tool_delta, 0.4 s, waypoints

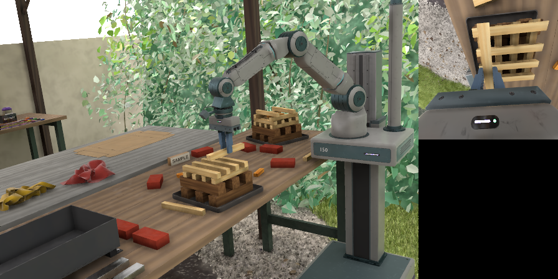R 27 400 1465, 0 100 1, -71 0 71, 19. Base. Camera 585, -2 24 97, 100 9 0

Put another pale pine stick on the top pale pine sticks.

R507492511500500499493 B500500500
